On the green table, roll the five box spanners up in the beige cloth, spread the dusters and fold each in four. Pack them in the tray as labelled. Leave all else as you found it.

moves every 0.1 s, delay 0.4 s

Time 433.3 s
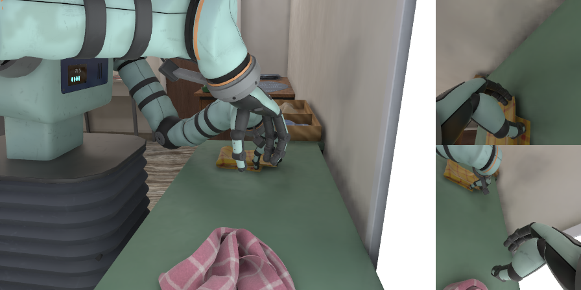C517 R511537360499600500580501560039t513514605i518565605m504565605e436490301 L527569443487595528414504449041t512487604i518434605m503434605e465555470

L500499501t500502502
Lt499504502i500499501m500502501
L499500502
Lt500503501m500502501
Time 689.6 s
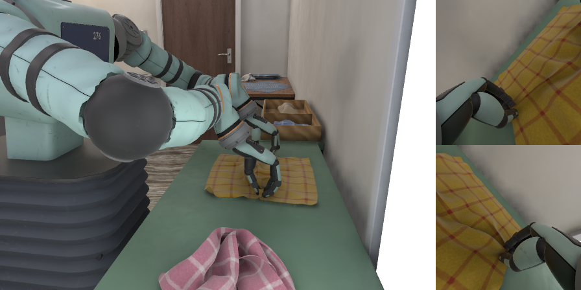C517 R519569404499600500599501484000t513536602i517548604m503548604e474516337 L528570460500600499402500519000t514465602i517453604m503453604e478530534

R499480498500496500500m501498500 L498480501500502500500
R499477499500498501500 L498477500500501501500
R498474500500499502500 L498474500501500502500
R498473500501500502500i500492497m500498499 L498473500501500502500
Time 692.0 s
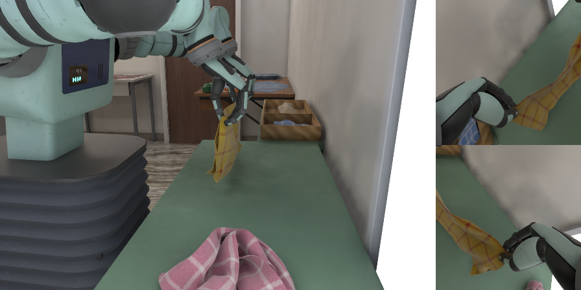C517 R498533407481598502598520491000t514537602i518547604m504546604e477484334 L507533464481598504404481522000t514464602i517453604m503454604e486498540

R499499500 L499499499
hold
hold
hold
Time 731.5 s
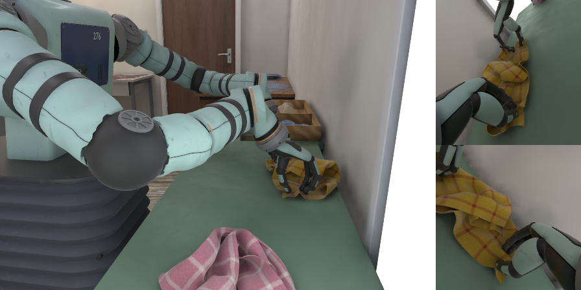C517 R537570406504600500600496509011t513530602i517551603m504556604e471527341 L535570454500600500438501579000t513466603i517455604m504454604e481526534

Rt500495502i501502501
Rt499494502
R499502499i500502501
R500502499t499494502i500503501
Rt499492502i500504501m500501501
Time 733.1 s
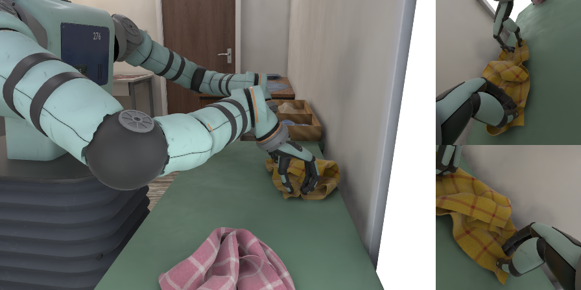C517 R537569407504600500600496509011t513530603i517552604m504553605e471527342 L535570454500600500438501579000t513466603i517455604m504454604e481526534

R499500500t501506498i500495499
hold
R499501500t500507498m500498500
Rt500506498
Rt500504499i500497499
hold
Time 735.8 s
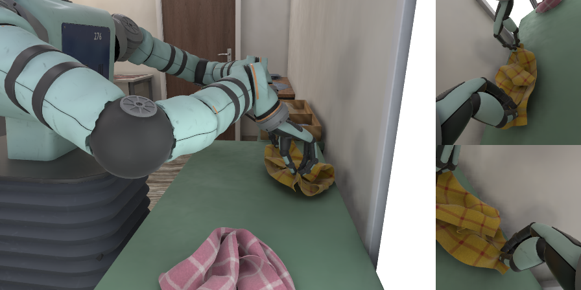C517 R537557406502600500600498508000t513536603i517547604m503546604e473521340 L535557455500600500439500579000t513465603i517455604m504455604e483518536

R497475499 L501475501500501500500
R497475499500501501500 L501475501
R497475498 L502474500
R498474498 L504474500
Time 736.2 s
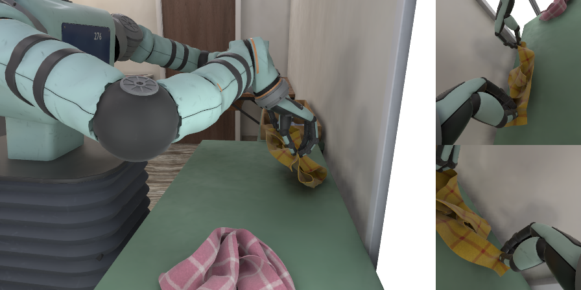C517 R536546405502600500600498507000t513536602i517547604m503546604e475516339 L536546455500600500440500580000t513465603i517455604m504455604e485512537

R499473498 L505474500
R499474499500501501500 L504474500500501500500
R499474499 L504473499
R499473499 L505473499
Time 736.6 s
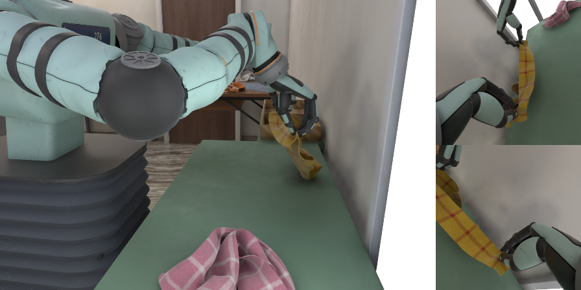C517 R535535405501600500600499506000t513536602i517547604m503546604e477509338 L537535455500600500440500580000t512465603i517455604m504455604e488505536

R498473498 L505473499500501500500
R498474498500501501500 L505474499
R500475499 L505476499
R503477499 L505477499
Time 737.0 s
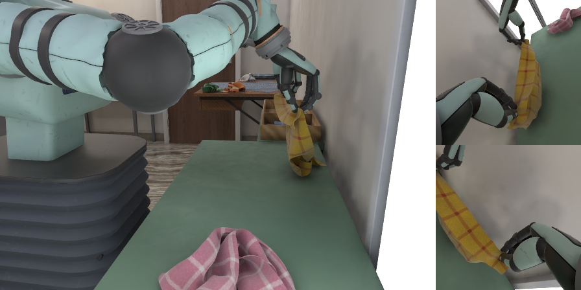C517 R535524404500600500600500505000t513537602i517547604m503546604e479501339 L540524455500600500441499581000t512465603i517455604m504455603e490499535

R503478499 L505478499
R503478498 L506478498
R503479498 L506478498
R502480499 L505479498
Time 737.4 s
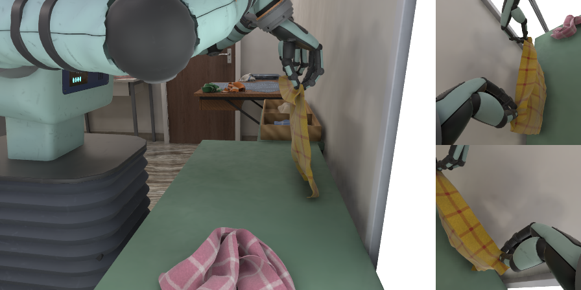C517 R536514404499600500600501504000t513537602i517547604m503546604e481494340 L543514455499600500442499581000t512465603i517455604m504455603e492493532

R501486499 L502486499
R499494499
hold
L499499499
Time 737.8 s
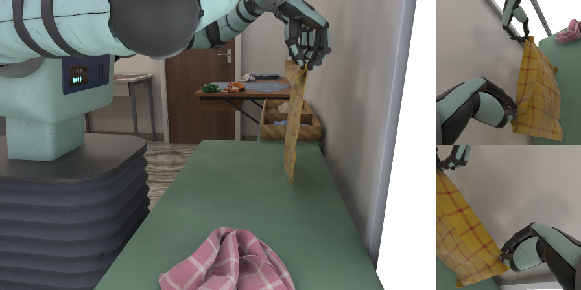C517 R538504404499600500600501504000t513537602i517547604m503546604e481488341 L546504454499600500442499581000t512465603i517455604m504455603e494488529

hold
hold
hold
hold
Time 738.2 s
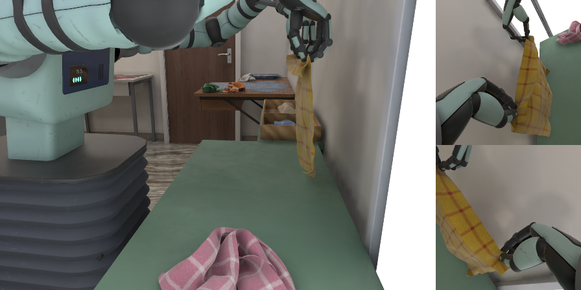C517 R538504403499600500600501504000t513537602i517547604m503546604e481487341 L546504455499600500442499581000t512465603i517455604m504455603e495488529

hold
hold
hold
hold
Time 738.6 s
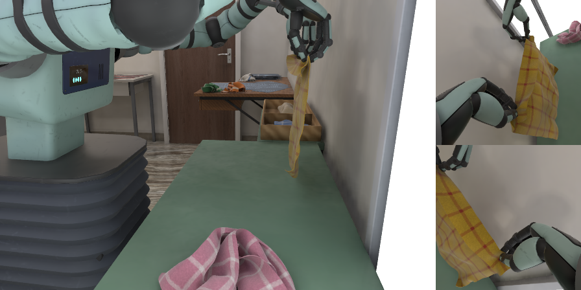C517 R538504403499600500600501504000t513537602i517547604m503546604e481487341 L546504454499600500442500581000t512465603i517455604m504455603e495488529

hold
hold
hold
hold
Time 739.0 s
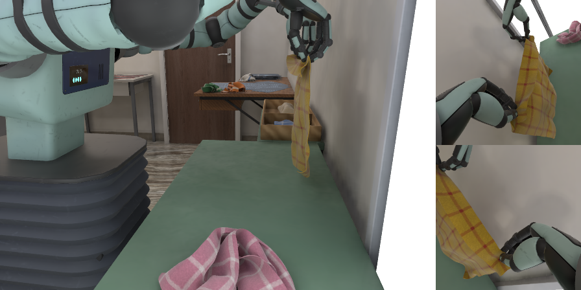C517 R538504403499600500600501504000t512537602i517547604m503546604e481487341 L546504454499600500442499581000t512465603i517455604m504455603e495488529

hold
hold
hold
hold
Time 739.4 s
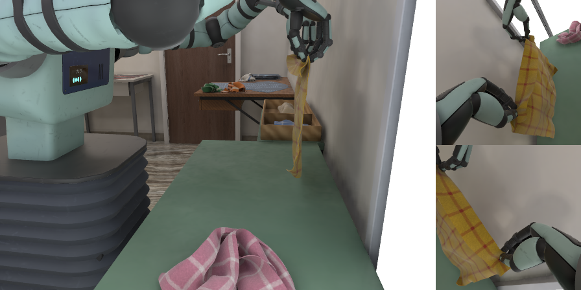C517 R538504403499600500600501504000t512537602i517547604m503546604e481487341 L546504454499600500442499581000t512465603i517455604m504455603e495488529

hold
hold
hold
hold
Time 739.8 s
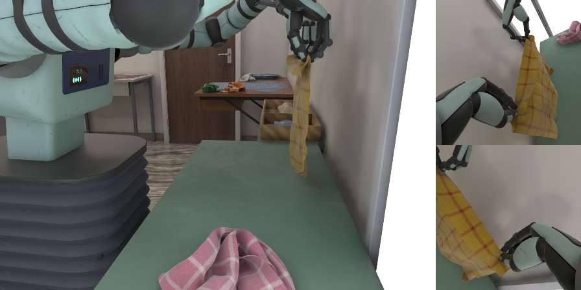C517 R538504403499600500600501504000t512537602i517547604m503546604e481487341 L546504454499600500442499581000t512465603i517455604m504455603e495488529

hold
hold
hold
hold
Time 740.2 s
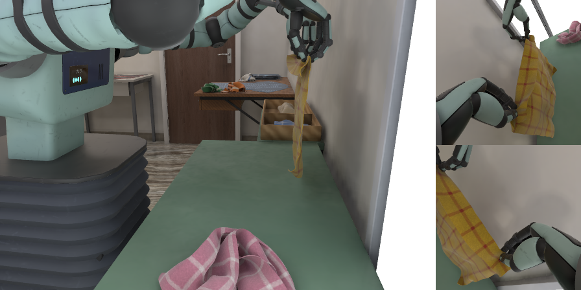C517 R538504403499600500600501504000t512537602i517547604m503546604e481487341 L546504454499600500442499581000t512465603i517455604m504455603e495488529

R500499499 L500498500
R506500498500500498500 L506500499499500499500
R512502498500500496500 L512502498498500498500
R515504497500499496500 L515504497498500498500
R515504497500499496500 L516504497498499498500
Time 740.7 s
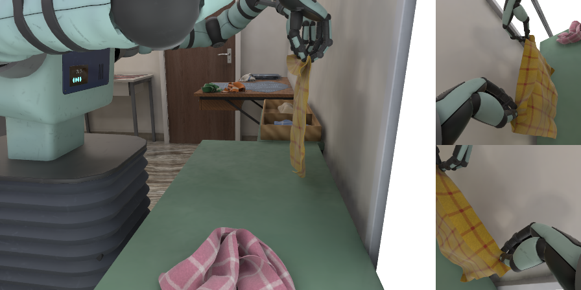C517 R538504403499600500600501504000t512537602i517547604m503546604e481487341 L546504455499600500442499581000t512465603i517455604m504455603e495488529

R515503497500500495500 L515503498497499497500
R512503497501500495500 L513503498
R504506499 L505505499499500498500
R496508500 L496507500
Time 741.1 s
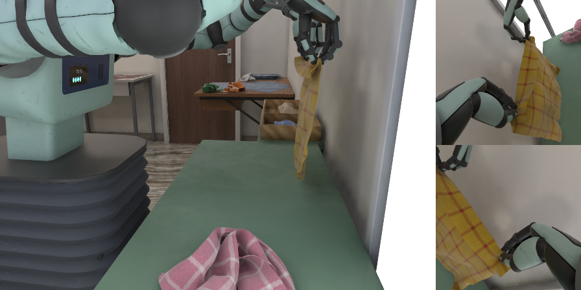C517 R544505402504600500600496505000t512537602i517547604m503546604e482490342 L552506454502600498442503581000t512465603i517455604m504455603e496490526

R492508500 L492508501
R490508501 L490508501e498511502
R486506502 L487506501e496509505
R483504502 L483504502
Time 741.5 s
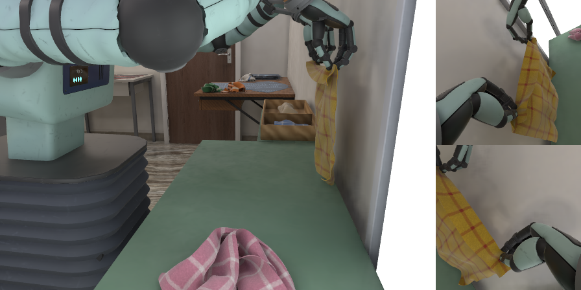C517 R548508402508600501599492505000t512537602i517547604m503546604e482494342 L557508453504600495441507581000t512465603i517455604m504455603e496493526

R481503502 L480503503
R480503502 L480503502
R480503502e498505496 L481503502
R481503502 L481503503
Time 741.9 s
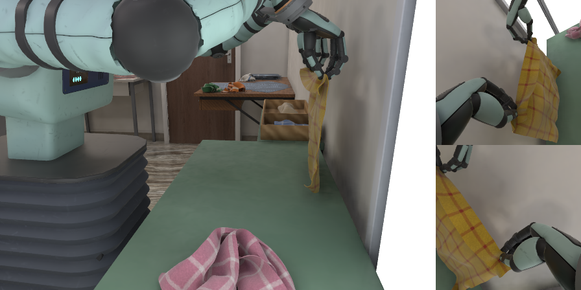C517 R544512403509600501599491505000t512537602i517547604m503546604e480496340 L552512454505600495441507581000t512465603i517455604m504455603e494496529

R481505502 L480505503
R480507503 L480506502
R480507503500499500500 L480507502
R481507502 L481507503500500501500
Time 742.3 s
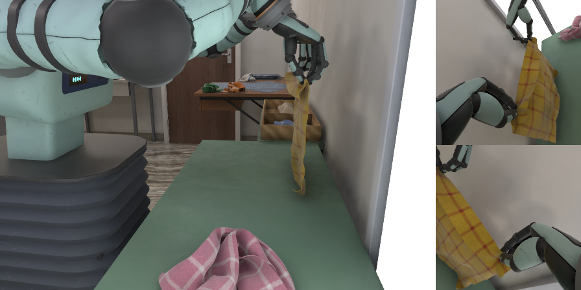C517 R535514404509600501599491505000t512537602i517547604m503546604e479497337 L544514455505600495441507581000t512465603i517455604m504455603e490497535

R481507502 L481507502
R481508502500499501500 L481508502
R481510503 L481510502
R482513502500499500500 L482513502
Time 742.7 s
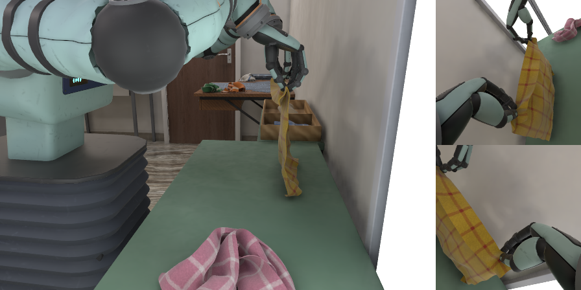C517 R527518405510600501599490506000t512537602i517547604m503546604e478498335 L535518457505600495441507581000t512465603i517455604m504455603e486498540

R482514502 L483514503
R482513502 L483513503
R483514502500499501500e497512500 L483513502
R484513502e497512500 L484513502
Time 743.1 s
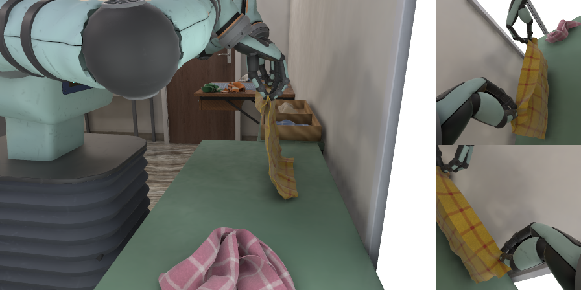C517 R519523407509600501599491507000t512537602i517547604m503546604e476500333 L527523458504600495441507581000t512465603i517455604m504455603e482499544

R489507501e498507500 L489507501
hold
L499499499
hold
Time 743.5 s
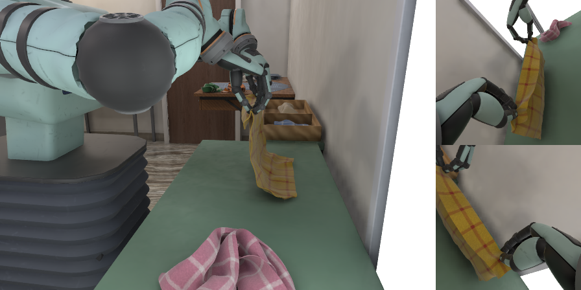C517 R512529408509600501599491508000t512537602i517547604m503546604e475504332 L520529459504600495441507581000t512465603i517455604m504455603e477501548

hold
hold
hold
hold
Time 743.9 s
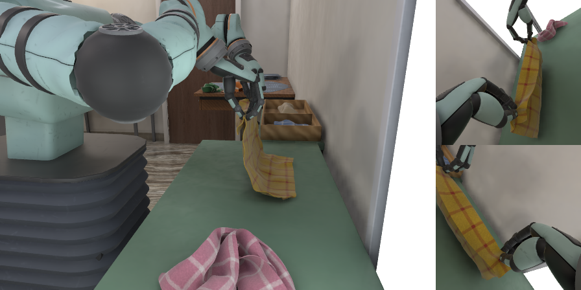C517 R510531408509600501599491508000t512537602i517547604m503546604e475504332 L519531459504600495441507581000t512465603i517455604m504455603e477501548

hold
R494506500499500503500 L494506500501500501500
R489513501499500505500 L489513501503500502500
R487515502499500506500 L487515501504500502500
R487515502499500507500 L486514501504500503500
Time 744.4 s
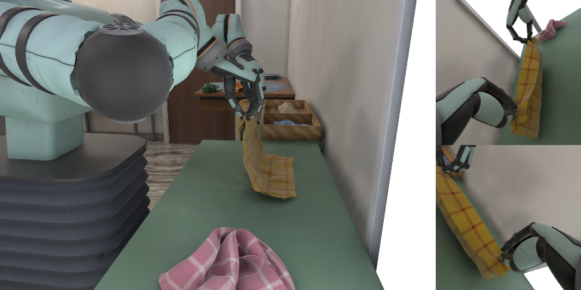C517 R510531408509600501599491508000t512537602i517547604m503546604e475504332 L519531459504600495441507581000t512465603i517455604m504455603e477501548

R487515502500500507500 L486514501503500503500
R487515501500500507500 L487515501503500503500
R486515501499500506500 L486516501504501503500
R485515502499500506500 L485515501504500502500
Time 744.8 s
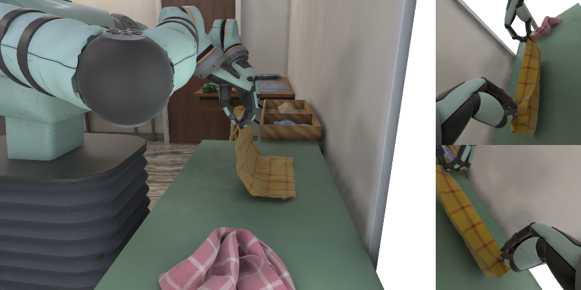C517 R506537409501600499600499508000t512537602i517547604m503546604e475506333 L514537460501600499441501581000t512465603i517455604m504455603e476503548

R484515502500500506500 L484515502504500502500
R484515502500500506500 L483515502504500503500
R485515502499500506500 L484515501504500503500
R485515502499500506500e498512503 L484514501504500503500e499511498
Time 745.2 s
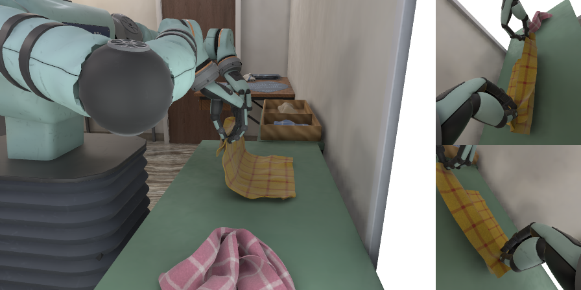C517 R500544409491600499599509508000t512537602i517547604m503546604e475509334 L508544461497600504442495581000t512465603i517455604m504455603e475505548

R486513502500500506500 L485513501503500503500
R486511502500500506500 L486511501504500503500
R487510501499500506500 L487510501504500503500
R487511501499500506500 L487510501504500502500
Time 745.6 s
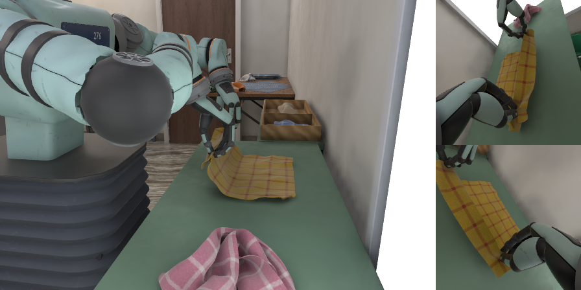C517 R493552411482598498598518508000t512537602i517547604m503546604e474513335 L501552462493599510442487580000t512465603i517455604m504455603e475509548

R487510502500500506500 L486510502504500502500
R487510502500500506500 L487510501503500503500
R490512501 L490512501502500502500
R493513500 L493513500
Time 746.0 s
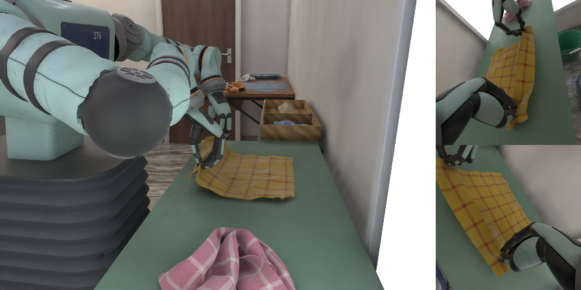C517 R487558412472596497595529508000t512537602i517547604m503546604e474516336 L495558463488598517443480579000t512465602i517455604m504455603e475511547

R496510500500500499500 L496510500499500499500
R499506499500500496500 L499506500
R500505499501500495500 L501505500499500498500
R500505499501500496500 L500505499498500498500
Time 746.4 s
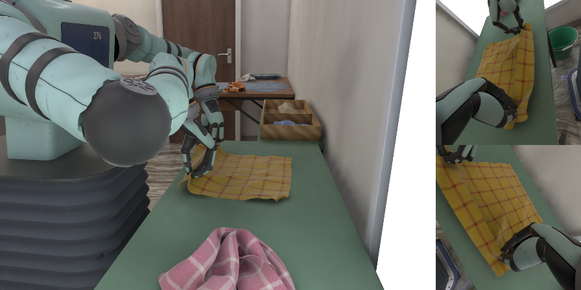C517 R482564412466594497594534508000t512537602i517547604m503546604e472520337 L491564464486597520443476579000t512465602i517455604m504455603e474515547

Re496508500 L500502499
R499500500500500499500
R499499500
hold
